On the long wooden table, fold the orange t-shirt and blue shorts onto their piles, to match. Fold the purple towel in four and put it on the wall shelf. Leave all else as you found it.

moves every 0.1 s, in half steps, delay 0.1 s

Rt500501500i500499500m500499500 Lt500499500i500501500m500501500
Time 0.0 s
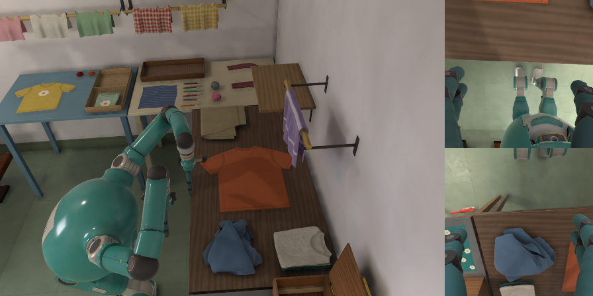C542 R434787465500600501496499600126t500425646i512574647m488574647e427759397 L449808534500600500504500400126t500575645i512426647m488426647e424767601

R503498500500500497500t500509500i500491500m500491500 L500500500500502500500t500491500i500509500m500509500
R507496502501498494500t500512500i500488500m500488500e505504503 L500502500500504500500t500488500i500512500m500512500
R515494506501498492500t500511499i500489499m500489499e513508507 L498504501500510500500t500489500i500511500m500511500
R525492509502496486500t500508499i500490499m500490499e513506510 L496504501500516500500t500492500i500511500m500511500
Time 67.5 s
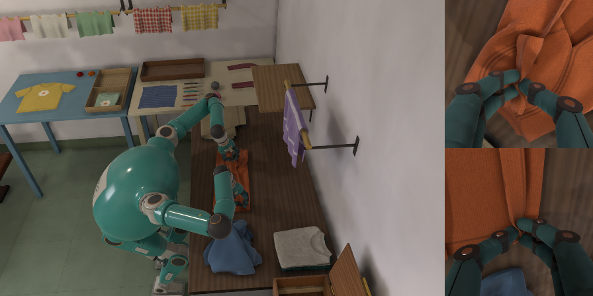C542 R507844524534594501594466504008t500486645i512512646m488511647e484784450 L497841601528595516420532449009t500513645i512487646m488488646e470794664

R494500499500500516500i500518500m500518500 L498500497491500512500t500517500
R496498501500500516500t500493500 L498500497493500513500m500490500
R496498501500500516500 L495500497494500512500
R494500499498500514500i500502500 L495500497494500512500
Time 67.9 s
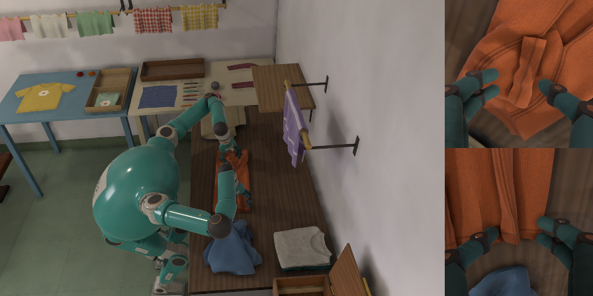C542 R506844524524597501597476504050t500465646i512533647m488532647e484784450 L496841600519598511418522447051t500535645i512467647m488467646e469794665

R494498499498500514500 L496500498493500513500
R494498499500500516500 L496498498491500512500e491494507
R494498499500500516500 L495498497491500512500
R494496499498500514500 L495498497493500511500
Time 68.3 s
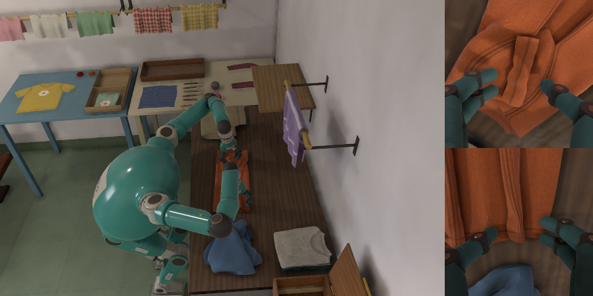C542 R504843524512599501599488504052t500465646i512534647m488533647e485785451 L495841599510599505417511446052t500535645i512466647m488466646e467794666

R496496501498500514500 L496498498493500513500
R496498501498500514500 L496498498493500513500
R497498500500500516500 L498498497491500512500
R496496498500500516500 L498496497493500511500
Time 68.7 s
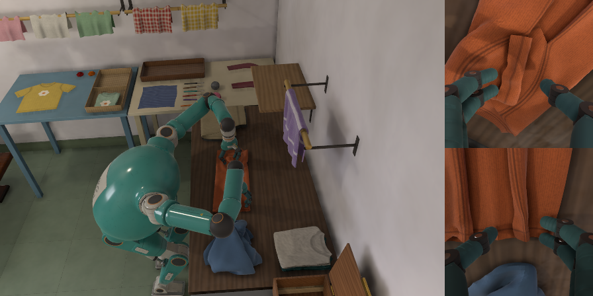C542 R503843524502600500600498505052t500465646i512534647m488533647e486785452 L493841598501600500416500446052t500535645i512466647m488466646e467795667

R494496499498500514500 L496496498494500512500
R496496501500500513500 L496496498493500513500
R500496500501500514500 L499496498493500513500
R502496499500500516500 L501498502491500512500
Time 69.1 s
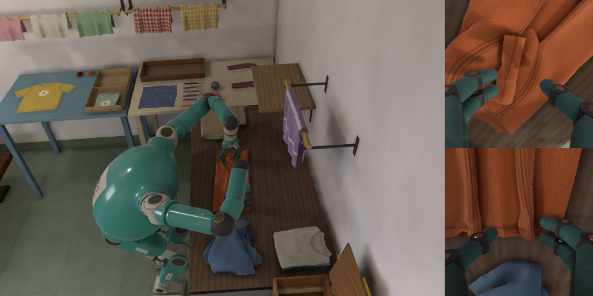C542 R502842524491600500599509505052t500465646i512534647m488533647e487786453 L492840598491599494417490446052t500535645i512466647m488466646e467796667

R503496500498500514500 L501498502493500511500
R501498502499500508500 L501498502495500507500
hold
hold
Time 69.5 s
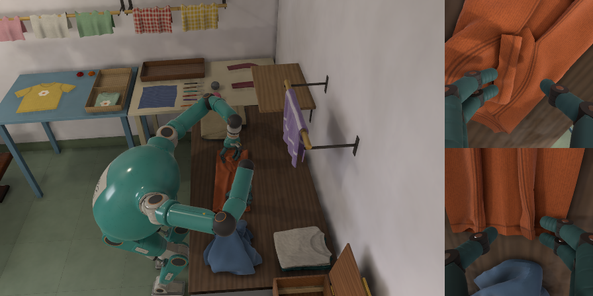C542 R502841524483598499598517505052t500465646i512534647m488533647e488787455 L492839598485598490417482447052t500535645i512466647m488466646e467796668

hold
R498500501 L499502498
R497502502 L496504498
R492502503 L493504495501500502500
R488504504e497490500 L491504495
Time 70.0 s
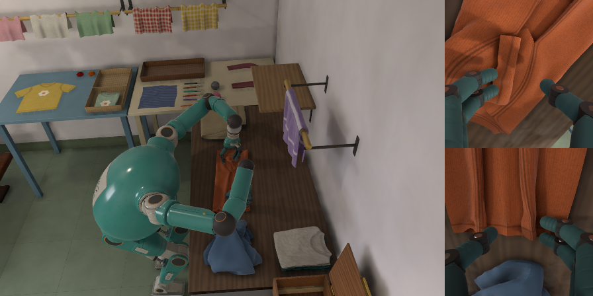C542 R501841524483598499598517505052t500465646i512534647m488533647e488787455 L492840597485598490417482447052t500535645i512466647m488466646e467796667

R485504504e498494501 L487504493
R483502501e499500498 L485502491
R484500500e498498497 L485500491
R484498500 L484500490
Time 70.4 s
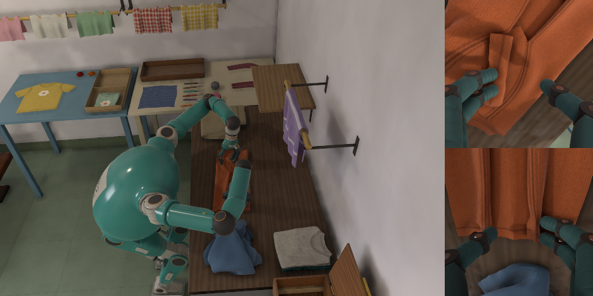C542 R498842525483598499598517505052t500465646i512534647m488533647e487786455 L489840596485598490418482446052t500535645i512466647m488466646e467796667

R483500501 L484500490
R483500501 L485500491
R484500500 L484500490
R484500500 L484500490
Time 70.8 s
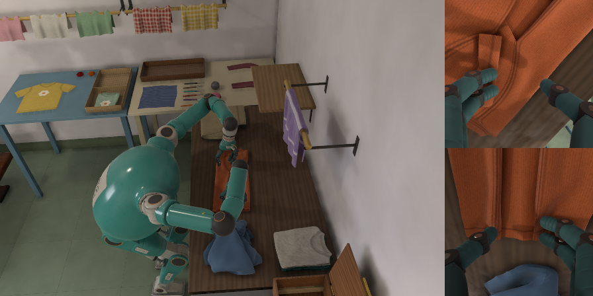C542 R494842525483598499598517505052t500465646i512534647m488533647e487786454 L486840594485598490417482447052t500535645i512466647m488466646e468796667

R483500498 L484498490
R483500498 L484498490
R484500500 L483500488
R484500500 L481500489
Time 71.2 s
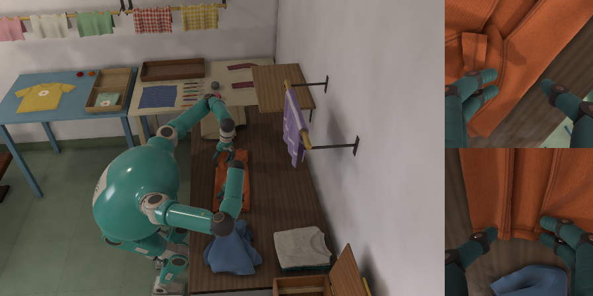C542 R491842525483599499598517505052t500465646i512534647m488533647e486785453 L482840591485598490417482447052t500535645i512466647m488466646e468796666

R484500500 L484500490
R487498500 L488498491
R490498500 L491498495
R493500501 L495500497
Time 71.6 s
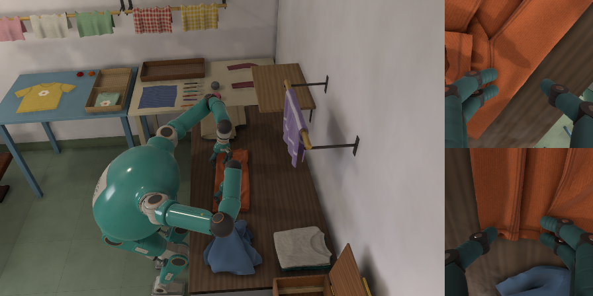C542 R488842525483599499598517505052t500465646i512534647m488533647e486785452 L479840589485598490417482447052t500535645i512466647m488466646e469796665

L498500497
hold
hold
hold
